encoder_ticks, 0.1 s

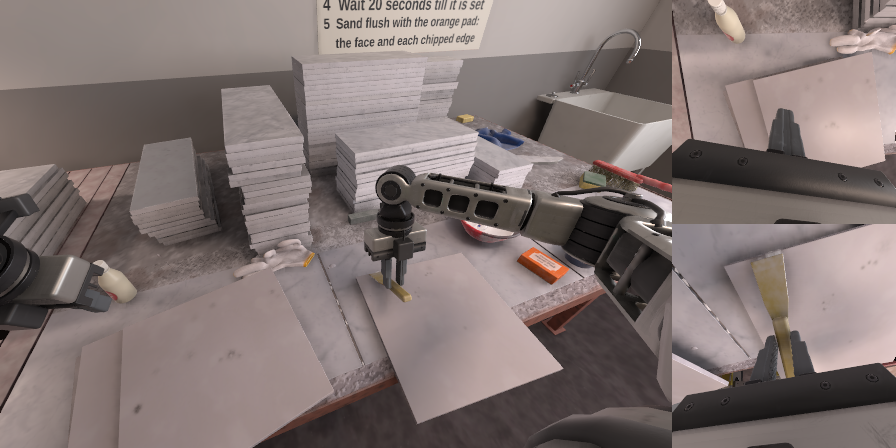R joints 60 51 -72 96 83 -98 47, 394 -255 882, -28 2 -96, -7 -100 0, 18. L joints 51 56 -44 124 65 -95 39, 426 226 1000, 33 -9 -94, -26 -97 0, 0. Torso joints 444. Base. Head -20 41. Camera 120 -28 1326, 71 -25 -65, -33 -94 0
2735,2629,1234,3146,2997,935,2586,18,2629,2690,1543,3463,2793,962,2495,0,444,0,0,2048,1825,2511

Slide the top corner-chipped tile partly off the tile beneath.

2732,2648,1238,3133,3000,935,2556,0,2629,2689,1543,3462,2793,962,2495,0,444,0,0,2048,1826,2511
